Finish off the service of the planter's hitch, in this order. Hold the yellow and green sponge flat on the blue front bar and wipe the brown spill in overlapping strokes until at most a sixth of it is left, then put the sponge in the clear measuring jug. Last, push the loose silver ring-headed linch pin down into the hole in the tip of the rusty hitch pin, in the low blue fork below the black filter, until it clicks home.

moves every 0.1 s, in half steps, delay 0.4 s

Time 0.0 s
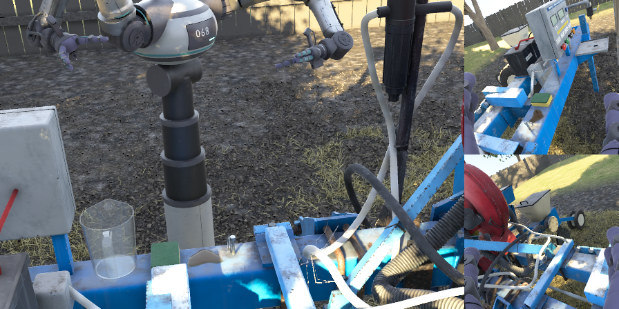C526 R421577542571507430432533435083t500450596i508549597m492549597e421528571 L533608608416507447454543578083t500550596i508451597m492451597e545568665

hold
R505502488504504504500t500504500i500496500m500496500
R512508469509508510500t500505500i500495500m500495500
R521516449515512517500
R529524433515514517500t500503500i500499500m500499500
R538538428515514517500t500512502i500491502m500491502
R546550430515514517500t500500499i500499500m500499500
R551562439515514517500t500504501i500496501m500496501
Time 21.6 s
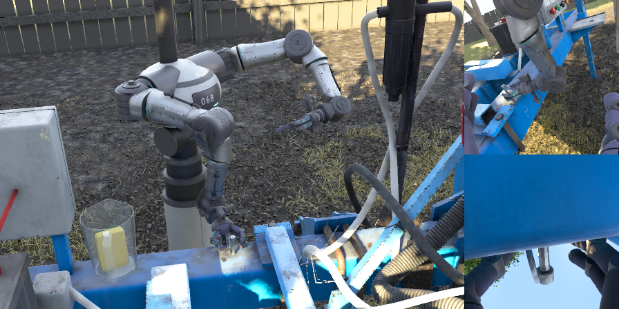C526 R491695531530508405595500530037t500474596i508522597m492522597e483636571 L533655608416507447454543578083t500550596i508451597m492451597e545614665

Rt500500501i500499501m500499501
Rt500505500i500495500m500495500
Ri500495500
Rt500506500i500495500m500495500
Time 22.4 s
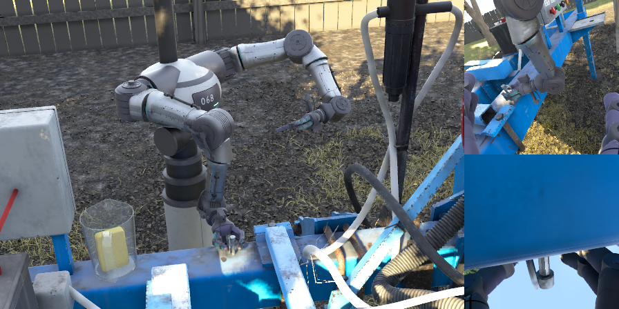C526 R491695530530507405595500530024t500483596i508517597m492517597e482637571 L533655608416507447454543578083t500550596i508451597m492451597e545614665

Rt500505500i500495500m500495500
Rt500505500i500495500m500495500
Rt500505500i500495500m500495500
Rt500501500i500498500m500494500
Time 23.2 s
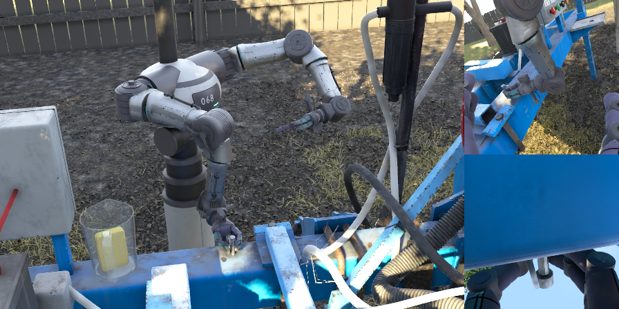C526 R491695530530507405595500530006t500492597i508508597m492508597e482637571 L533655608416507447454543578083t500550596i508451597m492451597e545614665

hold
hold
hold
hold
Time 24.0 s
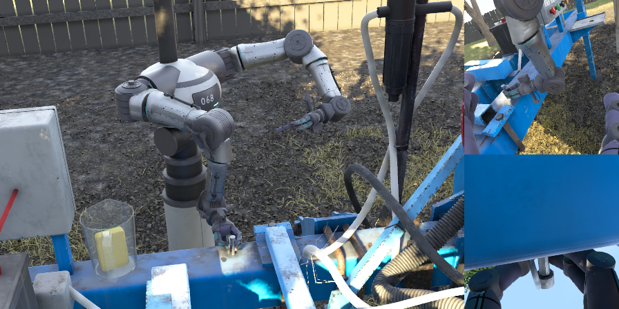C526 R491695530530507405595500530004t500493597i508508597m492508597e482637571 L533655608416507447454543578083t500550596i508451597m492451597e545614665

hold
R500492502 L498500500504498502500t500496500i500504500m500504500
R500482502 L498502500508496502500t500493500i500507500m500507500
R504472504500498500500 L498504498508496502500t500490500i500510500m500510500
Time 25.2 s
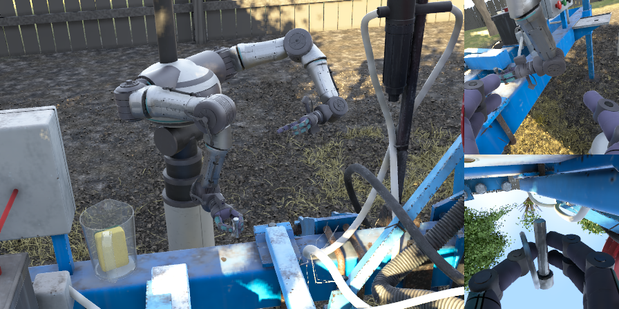C526 R494684535548508413587500549004t500493597i508508597m492508597e484628572 L531656607418510443449533579055t500535596i508469597m492469597e545613665

R531476554500452500500e491480490 L492508496508494502500t500493499i500510498m500510498
R529480556500452500500e492480492 L494508496508494502500t500500499i500501500m500501500
R529484556500450500500e492482492 L494506496510496503500t500497500
R527488557500450500500e494490496 L492508494510496505500
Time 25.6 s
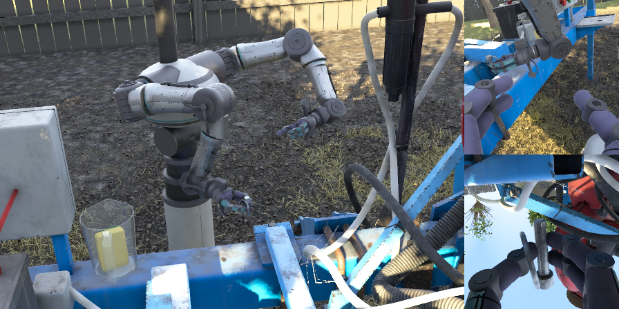C526 R501677545576508435565500576004t500493597i508508597m492508597e484620573 L530658606420512442446526580041t500528596i508476597m492476597e545613664

R525490559500452498500e494490494 L492508494508496504500t500498500
R523492561500452498500e493490490 L494508496508496502500
R521496563500450500500e493492490 L494506496510496503500
R519500563500450500500e493496490 L492506496510494503500
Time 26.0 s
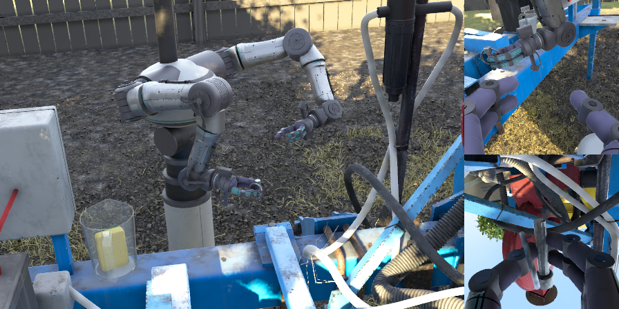C526 R508673557594508467534500594004t500493597i508508597m492508597e482616571 L529660605422514440442519579036t500525596i508478597m492478597e545613663

R515500563500452500500e494496494 L492508496508494502500
R513502565500452500500e498498498 L494508496508496502500
R509504565500452500500e502502502 L496506496510496503500
R505506554500452500500e506504506 L496504496510496503500
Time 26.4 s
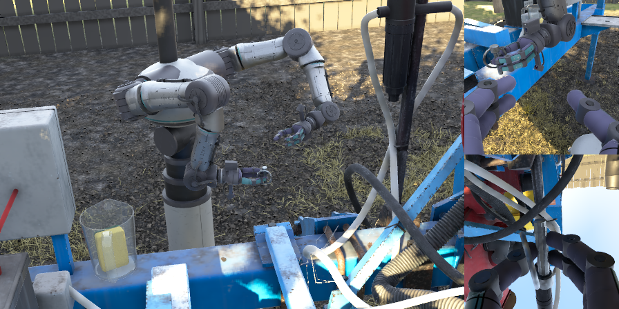C526 R513671571600507502498500600004t500493597i508508597m492508597e481614569 L527662603423516438439513578035t500524596i508477597m492477597e545612662

R504506544500450500500 L496502498508494504500
R502506534500450500500e507506510 L498502498508494504500
R501504526500454500500e498506496 L498502500508496502500
R499502514500472502500e496502494 L498500500506498500500
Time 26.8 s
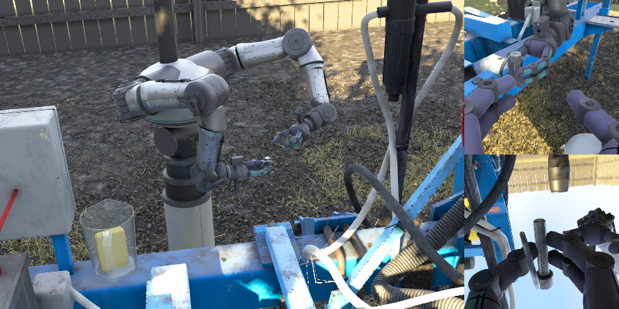C526 R515672585593507536463500593004t500493597i508508597m492508597e480614568 L526664602425519436436506577035t500524596i508477597m492477597e544612662

Re496500494
hold
hold
L492504492500502500500i500501500m500501500
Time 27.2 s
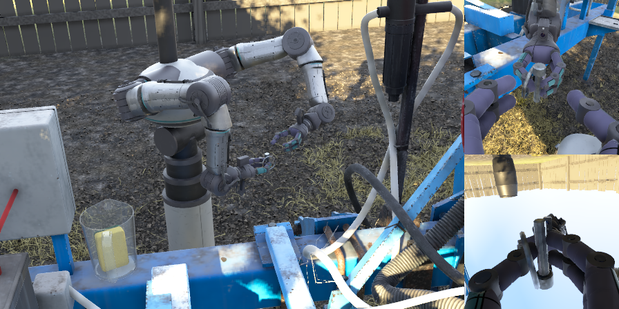C526 R515673592577507564436500577004t500493597i508508597m492508597e481615570 L526664602427520435434501575035t500524596i508477597m492477597e544611661

L483508481500504500500t500499500
L477512475502504500500
L475512475502504500500
L473510479500506500500
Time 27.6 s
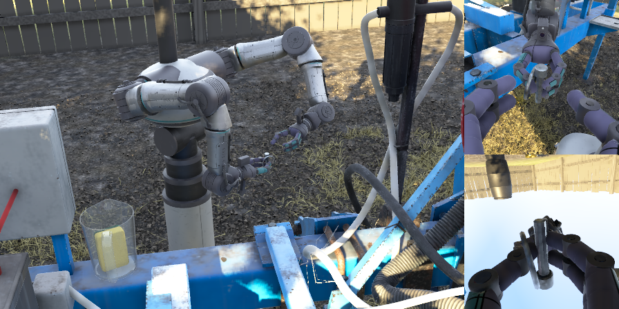C526 R515673593574508567433500574004t500493597i508508597m492508597e481615569 L526664602427521435434500575035t500524596i508477597m492477597e544611661

L477508483500506498500
L483506487502504498500
L486504491502504500500
L492502496
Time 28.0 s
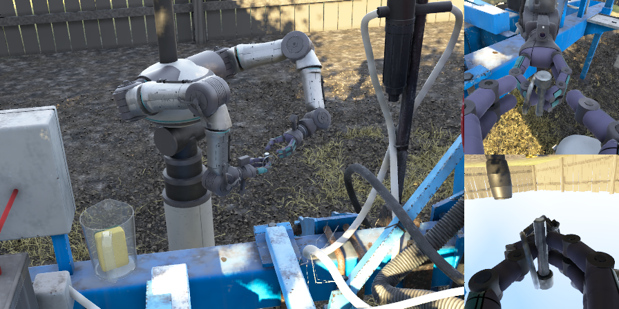C526 R515673593574508566433500575004t500493597i508508597m492508597e481615569 L521666597425522437436499577034t500523596i508478597m492478597e544613657

hold
hold
L498498500500500498500t500498500i500502500m500502500
Lt500495500i500505500m500505500
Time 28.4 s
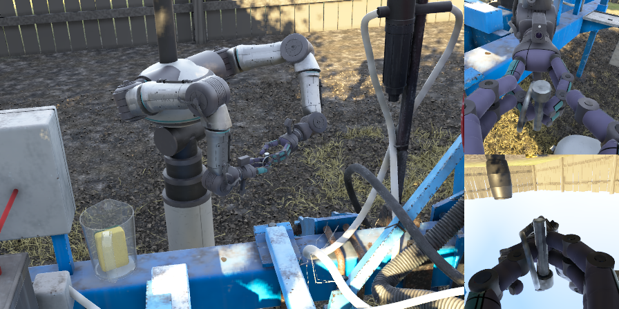C526 R515673593574508566433500575004t500493597i508508597m492508597e481615569 L517668594423523440439499579034t500523596i508478597m492478597e543614653

L500498500500500498500i500505500m500505500
Lt500495500i500506500m500506500
L500500500t500495500i500506500m500506500
Lt500495500i500506500m500506500
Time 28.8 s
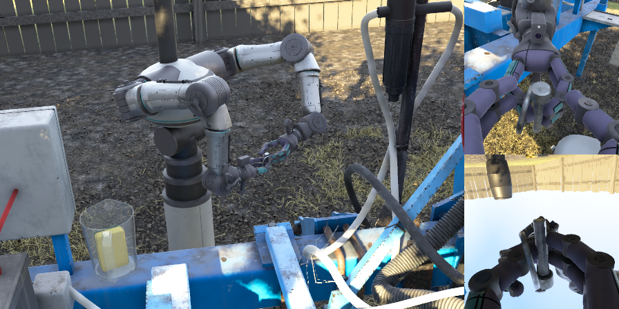C526 R515673593574508566433500575004t500493597i508508597m492508597e481615569 L517668594423523441439499579032t500522596i508479597m492479597e543614653

Lt500495500i500506500m500506500
Ri500495499 Lt500495500i500506500m500506500
Lt500495500i500506500m500506500
Lt500495500m500506499
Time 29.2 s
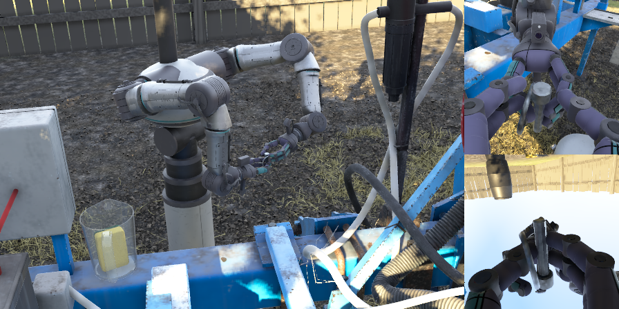C526 R515673593574508566433500575004t500493597i508508597m492508597e481615569 L517668594423524441439499579020t500516596i508485597m492485597e543614653

Lt500501500i500501499m500506500
Lt500497499i500504498m500503499
Lt500494497i500506497m500504498
Li500505498m500503498
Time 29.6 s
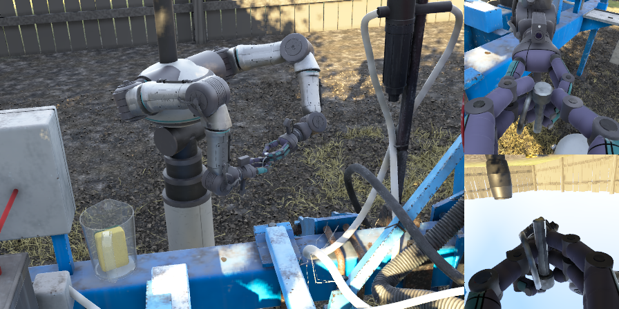C526 R515673593574508566433500575004t500493597i508508598m492508597e481615569 L517668594423524441439499579010t500512596i508489598m492491597e543614653

hold
hold
Rt500503499i500498499m500497499
Rt500500499i500499500m500499500
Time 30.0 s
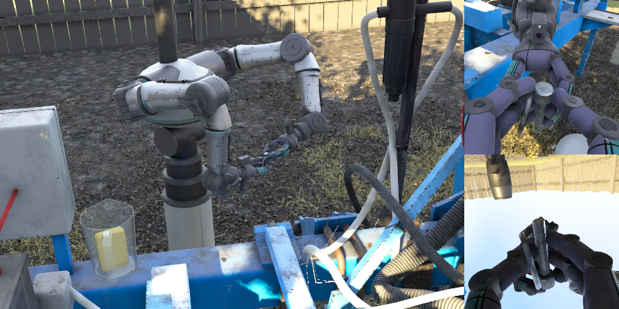C526 R515673593574508566433500575004t500493597i508508598m492508598e481615569 L517668594423524441439499579009t500511596i508490597m492493597e543614653

Rt500499500i500501500m500501500
Ri500501500
Rt500499500i500502500m500501500
Rt500499500m500502500
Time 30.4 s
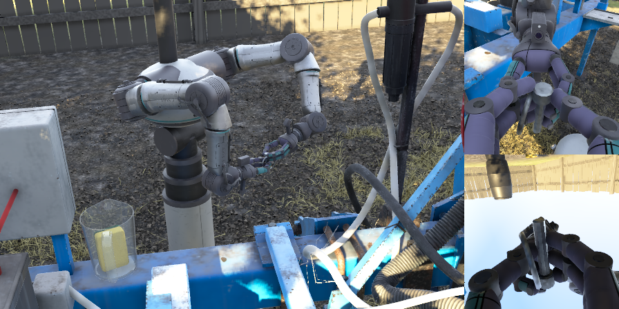C526 R515673593574508566433500575005t500492597i508508598m492508598e481615569 L517668594423524441439499579008t500511596i508490597m492492597e543614653

Rt500495500i500505500m500505500
Rt500493499i500507499m500507499
Rt500491499i500509499m500509499
Rt500490499i500510499m500510499
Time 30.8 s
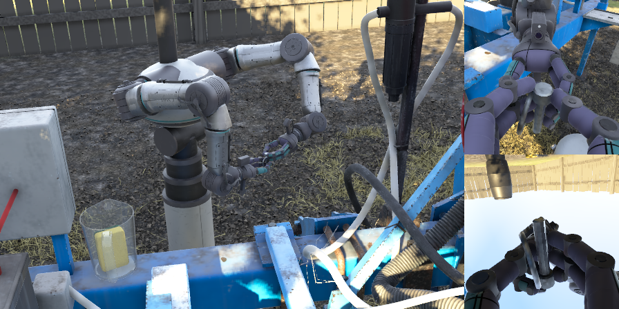C526 R515673593574508566433500575007t500491597i508509598m492509598e481615569 L517668594423524441439499579008t500511596i508490597m492492597e543614653

Rt500491500i500508500m500508500
hold
Ri500503500
Rt500499500
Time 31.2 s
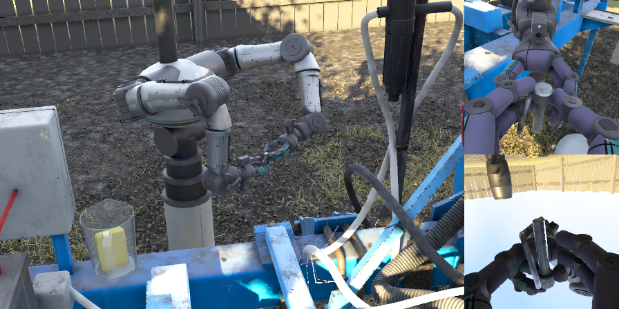C526 R515673593574508566433500575022t500483596i508516597m492517597e481615569 L517668594423524441439499579008t500511596i508490597m492492597e543614653

hold
hold
L508500506500496500500
L517502513500490500500
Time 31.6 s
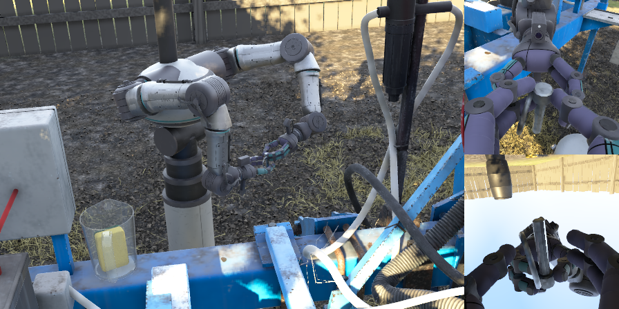C526 R515673593574508566433500575036t500476596i508523597m492523597e481615569 L517668594423524441439499579008t500511596i508490597m492492597e543614653

R490498497498506502500 L527504517500474500500
R480498493498512504500 L533508518498460502500
R471498488496514504500 L545518518498452502500
R465500486496514506500 L557528517500450502500
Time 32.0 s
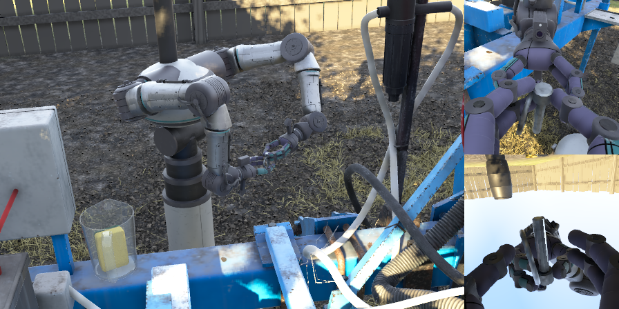C526 R515673593574508566433500575036t500476596i508523597m492523597e481615569 L518668595424524439437499578008t500511596i508490597m492492597e543614653

R459500484496514506500 L568536511500452500500
R455498482496514506500 L574544506498452500500
R461498484496514506500 L576550502498452500500e505552520
R471498488496512504500 L574554498498452502500e499552512
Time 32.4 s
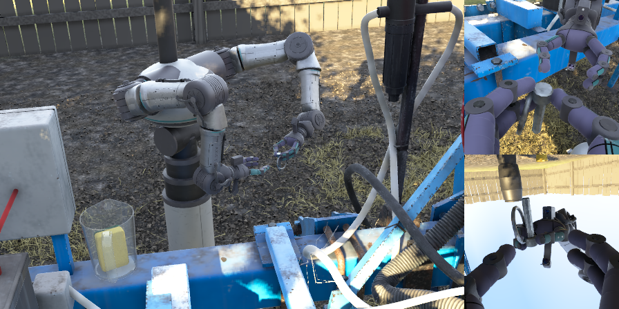C526 R511673591579511560440500580036t500476596i508523597m492523597e480613568 L527671598445522419417499556008t500511596i508490597m492492597e546616664

R482500493498508502500 L570554496498450502500e498556504
L566554495498450502500
L556544495500452500500
L544534496500452500500
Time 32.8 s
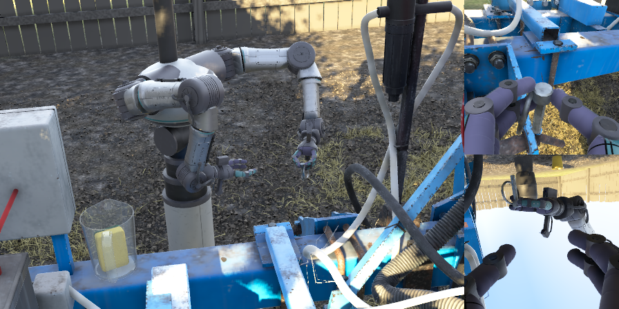C526 R502673587584517551448500586036t500476596i508523597m492523597e477612565 L543681599477521405403499524008t500511596i508490597m492492597e547625672

L532526498498450502500
L522522499498454502500i500504499m500504498
L512512501500472500500
L504504500500490500500
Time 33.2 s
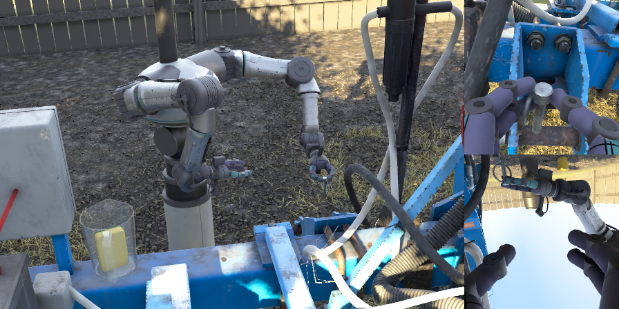C526 R501673586586517549450500587036t500476596i508523597m492523597e476612564 L557691598512520403401498487008t500511596i508490597m492492597e546637672

hold
hold
L506506494
L513514489
